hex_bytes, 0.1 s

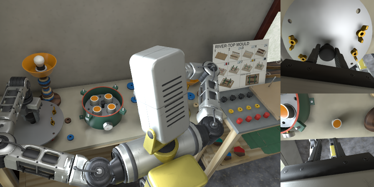R 108 835 738, 0 100 0, 88 0 47, 34. L -397 868 651, 1 100 0, 100 -1 -5, 41. Base. Camera 1769, 8 71 70, 99 -11 0

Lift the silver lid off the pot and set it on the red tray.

800800800800800800B0E8057C38E2800800800B74800800800
